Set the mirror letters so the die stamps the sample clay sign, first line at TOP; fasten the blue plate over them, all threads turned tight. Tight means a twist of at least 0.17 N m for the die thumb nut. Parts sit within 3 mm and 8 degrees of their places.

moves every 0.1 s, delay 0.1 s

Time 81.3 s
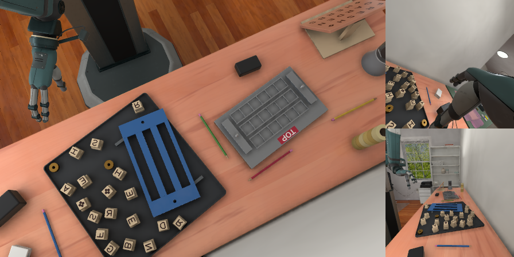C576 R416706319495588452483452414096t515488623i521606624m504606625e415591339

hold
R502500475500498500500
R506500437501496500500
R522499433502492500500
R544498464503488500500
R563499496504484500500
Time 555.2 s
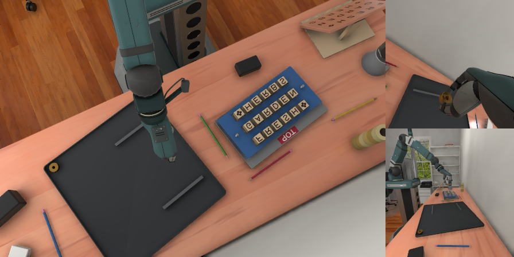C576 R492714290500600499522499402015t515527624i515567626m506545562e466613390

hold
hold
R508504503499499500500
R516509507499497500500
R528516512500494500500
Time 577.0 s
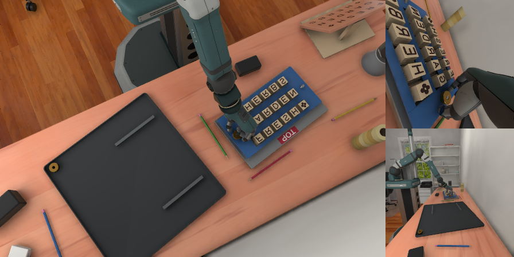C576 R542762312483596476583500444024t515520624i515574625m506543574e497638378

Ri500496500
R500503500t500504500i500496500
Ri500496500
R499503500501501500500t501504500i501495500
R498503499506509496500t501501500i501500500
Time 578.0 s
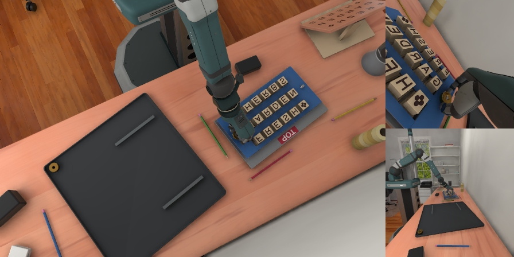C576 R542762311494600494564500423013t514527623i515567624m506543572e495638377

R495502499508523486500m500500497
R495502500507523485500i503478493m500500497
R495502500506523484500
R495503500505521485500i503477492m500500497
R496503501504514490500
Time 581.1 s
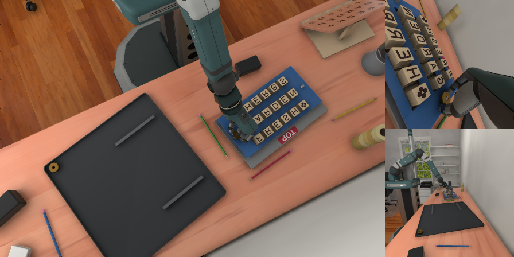C576 R543762311486597480579499439017t514523625i515567626m507543574e497638378

R497502498511519491500t502513497i502488496m500500499
R496502498511521490500t503523494i503479493m500500497
R496502499510521489500t504530490i505473489
R496502499509521488500m500500497
R495502500508521488500t506528491m500500497
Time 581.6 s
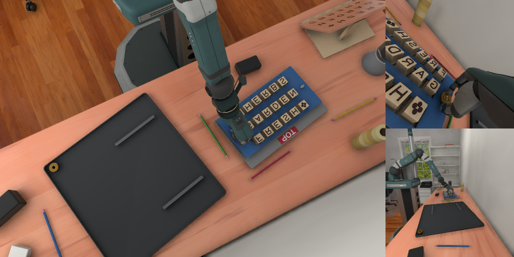C576 R542762311500600499555499416013t512526624i518565626m507544571e495638377

R496502501507521487500m500500497
R497502501506520486500i499473489m500500497
R497502501505519487500t509526492i498472489m500500497
R498502501503512491500t512525492m500500497
R499502501
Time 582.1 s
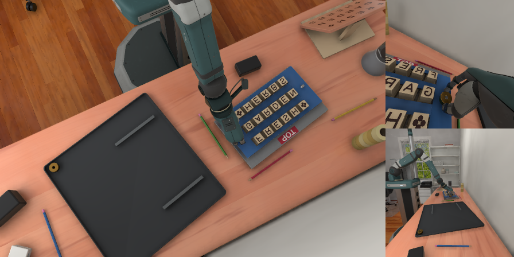C576 R541762311523597506524500403010t508529623i524565626m507544567e494638376

Rt514524492i495470486m500500497
hold
Rt512518495i495472488
R501502501t504507499i501491498m500500501
R502502501t499501499i506500500m500500502
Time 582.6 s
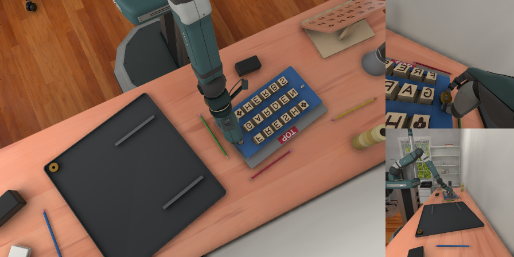C576 R542762311524597505523500403012t511527624i520566627m507544564e493638376

R503502501500498502500t498499499i505503500
R503502501499493505500t499496500i504504500
R504501501496483512500t502494501i499507500m500500504
R504501501492472519500t505493501i494505499m500500506
R505501502488466522500t506493501i491503499m500500506
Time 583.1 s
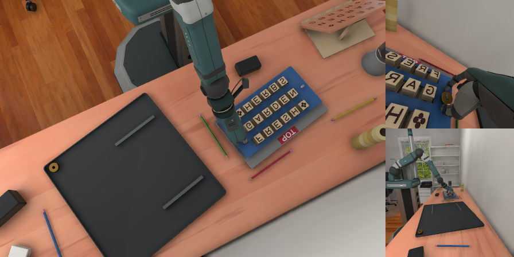C576 R542762311512599505538500408019t511523624i525571627m507543567e494638377

R504502503486465521500t503498501i492502499m500500505
R502502504485467518500t501501500
R501503504485472515500t500502500i496502499
R500503502490482509500i496501499
R500502501496493504500
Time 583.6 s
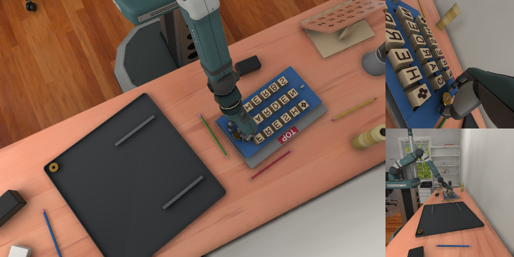C576 R543762311485596478581500441023t515521624i515573625m507543573e497638378

R500502500i500499500
Ri501499501m499500501
Rt499504500i501496500
R500502500i501496500
Ri500495500
R500502499t499504500i500496500
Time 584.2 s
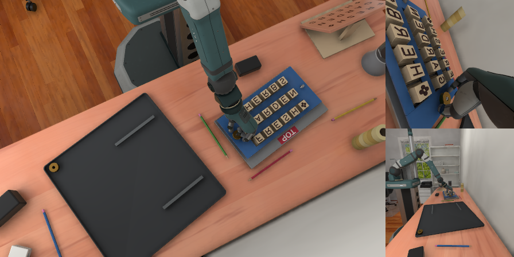C576 R543762311483596476582500443020t516522624i515572625m506543574e497638378

Rt499504500i500496500
Rt500499500i500495500
R500502500500502499500
R499502498505509495500i500495500
R498501497510517491500t500505499
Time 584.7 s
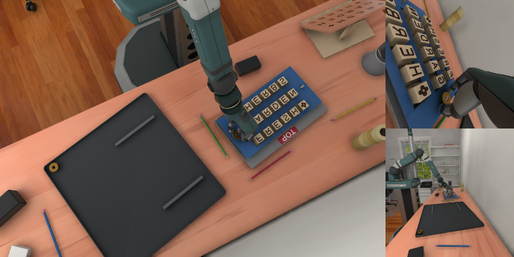C576 R543762311484596477582499442017t515523624i515567626m506543574e497638378

R497501497512522489500t502515497i502488497m500500498
R496502497512523488500t503525493i503479492m501500497
R495502498511523487500t505527492i504476491
R495501498510523487500t506528492m500500497
R495501499509523486500t508527492i504477491m500500497
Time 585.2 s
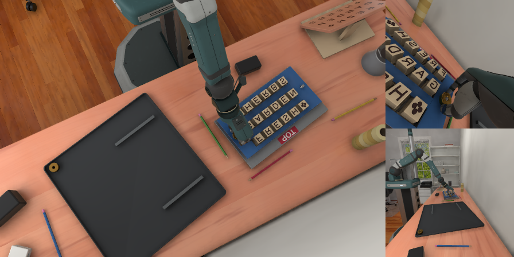C576 R543762311500600499555499416014t511525624i516564625m507543571e495639377

R495502500508523485500t509527492m500500497
R494502500506523484500t511527492i502476491m500500497
R494502500505522484500
R495502500503515489500t514526492m500500497
hold
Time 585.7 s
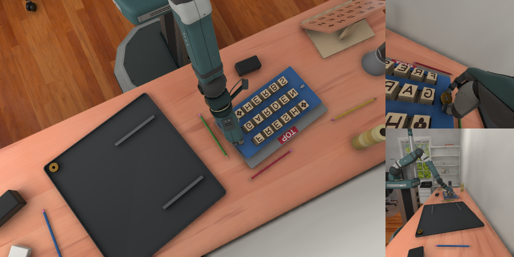C576 R542762311527596505521499402012t508527623i518565626m506543567e494638376

Rt514525492m500500497
hold
Rt511519495i501480493
R500502500t504506499i500493498m500500501
R501502500500500500500t500499500i500501500
R501502500500498501500t500497500i500503500
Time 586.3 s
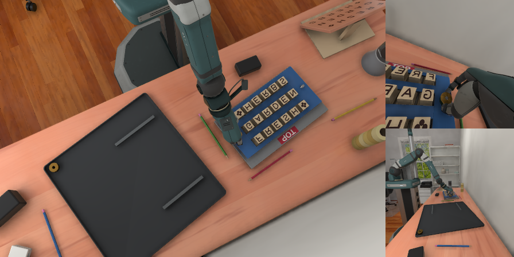C576 R542762311528596505519500402013t509527623i518566626m506543564e493638376

R501502500499494505500t500495500i500505500
R503502500496483512500t504494501i499506500m500500504
R504501501493473519500t505494501i498504500m500500506
R504501502489467522500t505494501m500500506
R504501503487465522500t504496501m500500505
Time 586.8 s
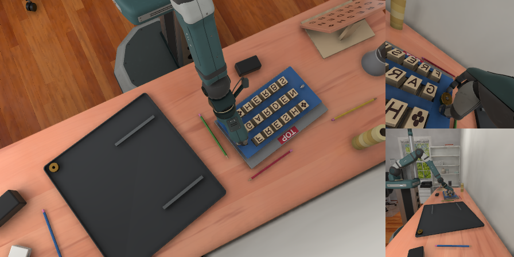C576 R542762311507600503545499411022t514521624i516573626m506543570e494638377

R503502504485467519500t502500500i499500499
R502502504486471516500i499500499m500500502
R501503503491482510500
R500503500496493504500t498501500
R500502500t498501500
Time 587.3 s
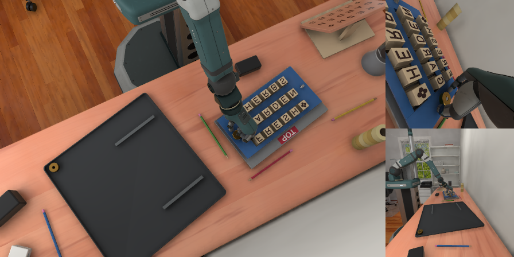C576 R543762311485597480580500440023t517520624i515573625m506543574e496638378

R500502500t497501500m500500501
Rt498504500i500496500
Rt499504500
Rt500504500
Rt500504500i500496500
Rt501504500
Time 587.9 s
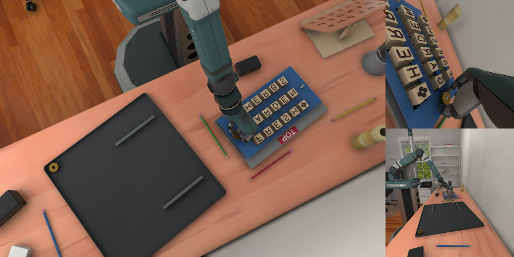C576 R543762311485597479580500440019t514523624i515570625m507543574e497638378

Rt501504500i500496500
R500501500500502499500t501499500i500496500
R499501499504508496500i500495500
R499501497509515492500t502510498i502492498m500501499
R497501497511520490500t503521495i503484495m500500497
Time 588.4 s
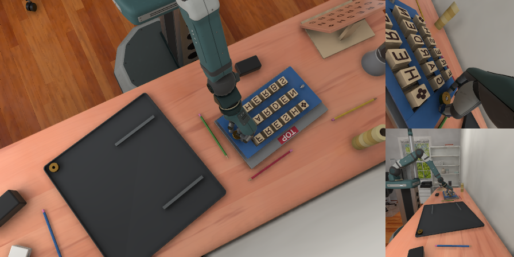C576 R543762311487598484576499435017t514523624i515567626m507543574e496638378

R496501498510521489500t504528491i504477491
R497501498509521488500t504527492m500500497
R497501498508521488500i503477491m500500497
R496501499508521487500t508526492m500500497
R495501499507521487500t510526492m500500497
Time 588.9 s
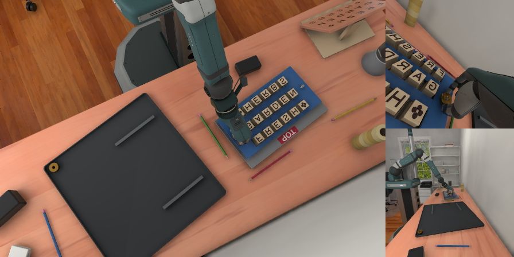C576 R542762311505600502548499413013t509526624i517565625m507543570e495639377

R495501499506520486500
R495502500504519486500t513525492m500500497
R495502500503513491500
Rt516524493m500500497
R497502499500502499500
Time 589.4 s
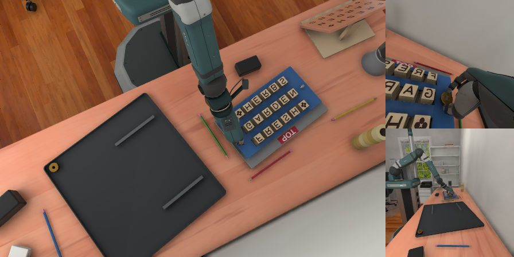C576 R542762311525597506523500403011t506528623i518565625m507543566e494638376

Rt518523493m500501498
hold
Rt514518496i501482494
R499502500t504506499i499494498
R500502500t499499500i500501500m500499501
R501502500500498501500t499497500i500503500
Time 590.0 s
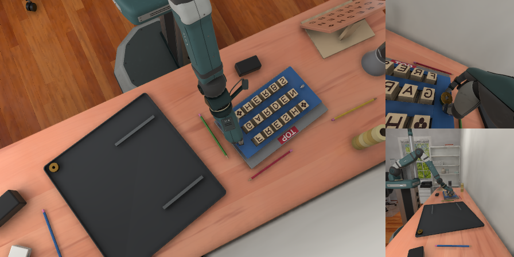C576 R542762311525597505523500403012t507528623i519566625m507544564e494638376

R501502499498494505500t500495500i500504500
R502501500495483512500
R503501501492472519500i500501500
R504501502488466522500t499497500
R504501503486465521500
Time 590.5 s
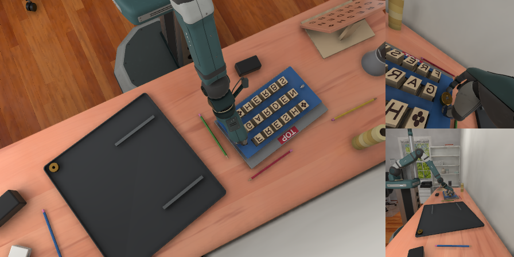C576 R542762311508600503543499410018t507524623i518570625m507543564e495638377

R503501504484467518500t499499500
R503502505485472515500
R502502503490483509500t500501500i501499500
R501502501496493504500
hold
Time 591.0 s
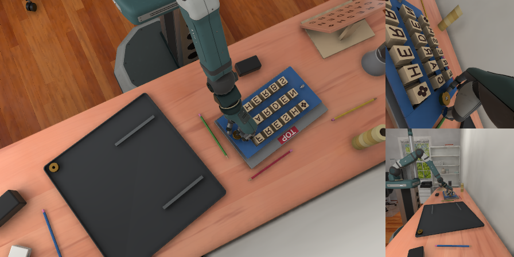C576 R543762311485596476582499442020t506522623i518570625m507543564e497638378

hold
R500502502502500501500t509503502i497498501m500500510
R499502503
Rt508504501i498497500
Rt504499500i500493499
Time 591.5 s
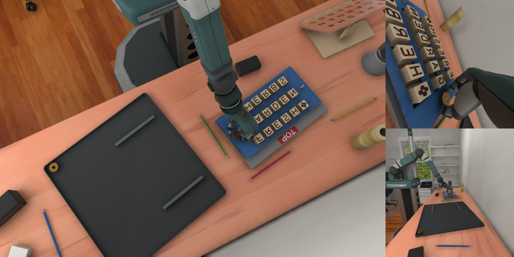C576 R543762311484596476583500444018t511523624i516569626m507543572e497638378

Ri500492500
R499502500502502500500i500496500
R498502499506509496500t501511498i501491497m500500499
R496502497511518492500t501522495i503482493m500500497
R495502497513523489500t503528492i505475490
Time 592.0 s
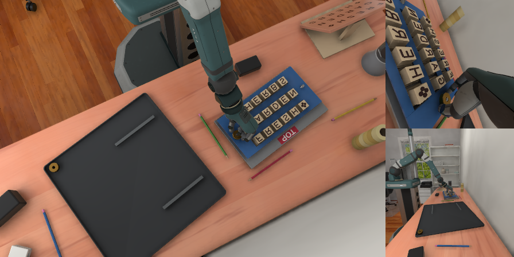C576 R543762311485597479580500440016t515523624i515566626m507543574e497638378

R495501497512524488500m500500497
R495501498511524488500m500500497
R495502498510523487500m500500497
R495502499508523486500t507525492m500500497
R494502499507524485500
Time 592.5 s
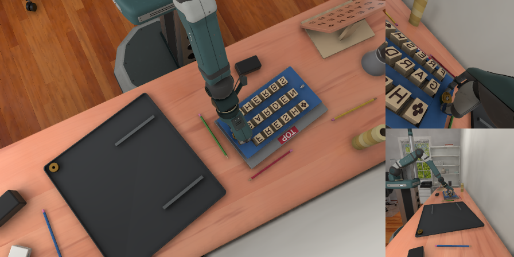C576 R542762311502600502551500414012t511527624i520565626m507544569e495638377

R494502499507524484500t511524492i499475490m500500497
R494502500505522484500
R495502500503514490500t514524492m500500497
R495502499502507495500
Rt517522493m500501498
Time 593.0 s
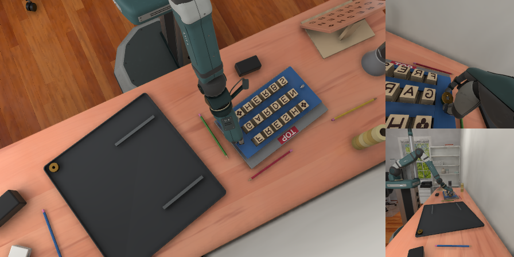C576 R542762311527596506520500402011t507529623i519566626m507544565e494638376

Rt518523493
Rt513517495i499478492
R498502500t505506499i499493498
R499502500500501500500t500499500i501501500m500499501
R498502500500498502500t500497500i501503500
R499502499499494505500t500495500i501505500
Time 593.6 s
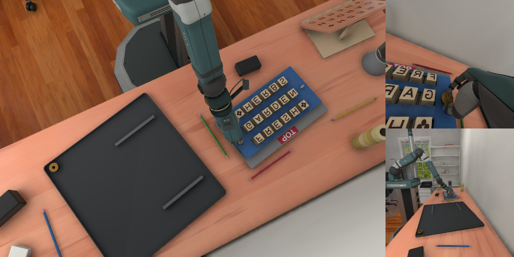C576 R542762311528596506519501402013t506528623i519567626m507544564e494638376

R501501500496484512500t505492501i499505500m500500505
R503501501493473519500t507492502i497505500m500500506
R505501502489466522500t507494502m500500506
R505501502487465521500t504499501i497504500m499500505
R503502503486467519500i497504499m499500504
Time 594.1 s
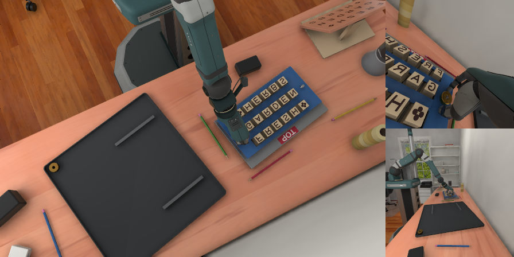C576 R542762311503600501551500414023t514519624i517572626m507543570e495638377

R502502503486472515500t500502500
R502502503491483509500i498502500
R501502501i500499500
Ri501497501
R500502500500500500500t500501500i501497500
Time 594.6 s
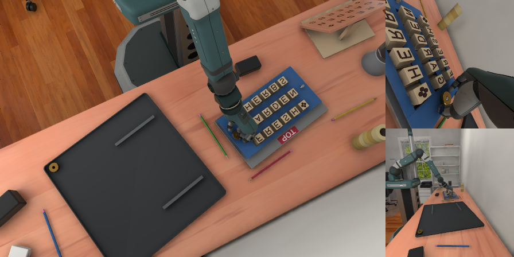C576 R542762311484597481580501440024t515521624i514576625m506543574e497638378

Rt500506499i501494499
Rt501513498i502487498m500500497
Rt502519495i503482496
R500501500t502523493i503478494m500500497
R500501499499501499500t502522493m500500497
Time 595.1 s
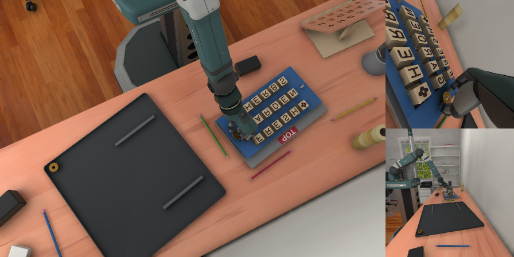C576 R542762311484597480580501440014t515527624i516568624m506543571e497638378

Rt502523493i502479494m500500497
Rm500500497
R501501498500500500500t502523492i503479493m500500497
R500501498501502499500m500500497
R499501497505508496500
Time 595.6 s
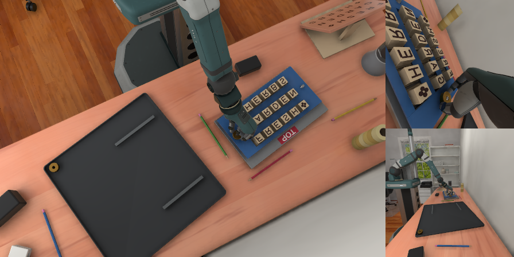C576 R542762311485597479580500440013t515527624i515567624m506543567e497638378

R499500496509516492500m500501498
R498500496510520489500
R497500496510521488500
R496500496509521488500t506525492i502481494m500501498
R495500497508521488500
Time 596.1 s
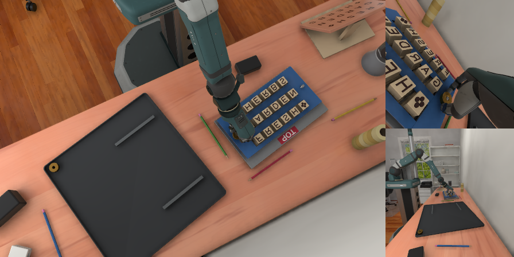C576 R543762311494600495563500423013t511527623i516566624m506544564e496638377

R495500497507521487500t510525492
R494501497507522486500
R494501498506522486500
R493501498505520486500t513524492
R494501498503514490500
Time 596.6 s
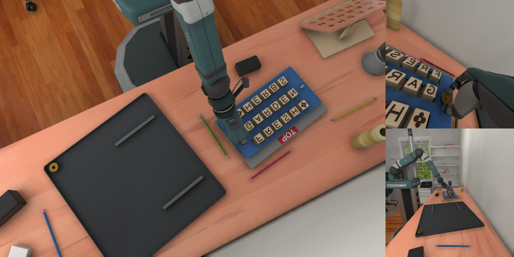C576 R543762311516599505533500406013t508528623i516566624m506545562e494638377

hold
Rt517523493
hold
Rt513518495i501485495
R498501499t503506499i500495499
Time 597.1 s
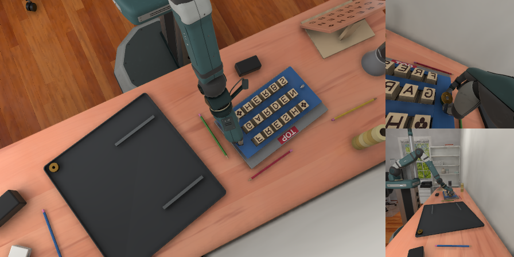C576 R542762311525597505523499403013t508528623i516567625m506545562e494638376

R499501499501501500500t498499500i500501500
R500501499500499502500t498497500i500503500
R501501499499494505500t499496500i500503500
R502501500495483512500t500497500
R503501501492473518500
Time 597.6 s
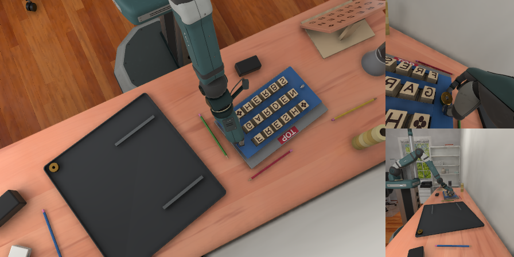C576 R542762311519598506529500404017t507525623i516570625m506545562e494638376

R504500502488467521500t499498500i500499500
R504500502486465521500
R503501503484467518500t499499500
R502501503485472515500
R501501503490483509500i501499500
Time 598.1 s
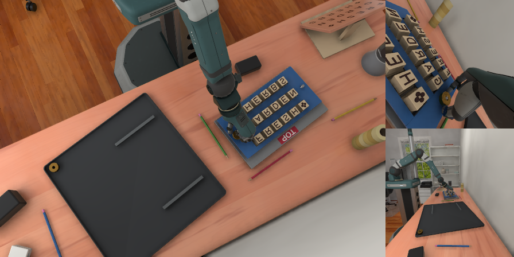C576 R542762311487598483576499435019t506523623i516570625m506545562e496638378

Rt500501500
hold
hold
Rt509503502i499498501m500499512
hold
R500501500501500500500t507499501i499497500
